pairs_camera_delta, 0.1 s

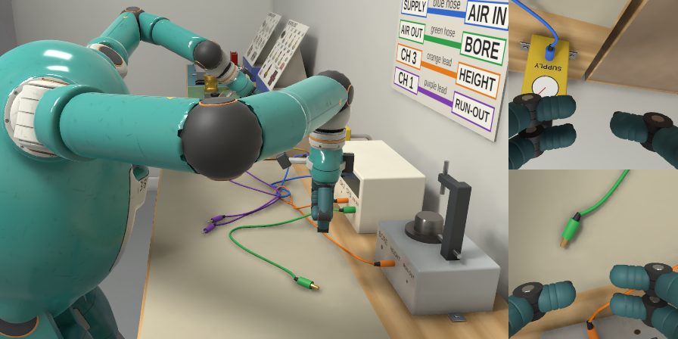R 119 97 923, -1 94 35, 10 -35 93, 23, tips 0 -21 130, 12 19 130, -12 19 131. L 35 -168 1472, 65 54 54, -40 -35 84, 23, tips 0 20 129, 12 -20 131, -12 -19 130. Base. Camera 512, 2 -94 -34

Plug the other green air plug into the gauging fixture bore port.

R: position x=-15 y=+19 z=-5 rotation rx=+0.2 ry=+13.9 rz=+5.6 grip=-1 thumb thumb_x=+0 thumb_y=+0 thumb_z=+0 index index_x=+0 index_y=-1 index_z=+0 middle middle_x=+0 middle_y=-1 middle_z=+0 | L: position x=+0 y=+0 z=+0 thumb thumb_x=+0 thumb_y=+1 thumb_z=+0 index index_x=+0 index_y=+0 index_z=+0 middle middle_x=+0 middle_y=+0 middle_z=+0 | base forward=+0 left=+0 turn_left=+0.0
